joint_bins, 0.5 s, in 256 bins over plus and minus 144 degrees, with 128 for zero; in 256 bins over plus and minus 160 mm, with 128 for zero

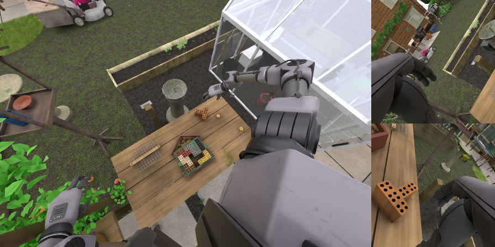R joints -38 72 83 128 -27 -83, 272 -591 148, 4 -5 -100, 86 52 1, 78, tips 15 2 125, 25 93 125, 5 97 125, -11 40 66, -27 37 60. L joints 11 5 135 32 -96 -33, 480 200 422, 34 -2 -94, -63 74 -24, 72, tips 15 -4 124, 24 -90 126, 5 -90 125, -11 -40 66, -27 -38 59. Torso joints 667. Base. Head -60 69. Camera 188 -49 954, 18 -31 -93, -87 -50 0

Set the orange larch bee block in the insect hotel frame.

127 128 134 118 129 121 132 128 135 128 127 119 128 128 117 128 128 128 128 128 128 128 128 128 128 128 128 128 190 128 128 128 128 128 128 128 128 128 128 128 128 128 128 128 128 128 128 128 128 128
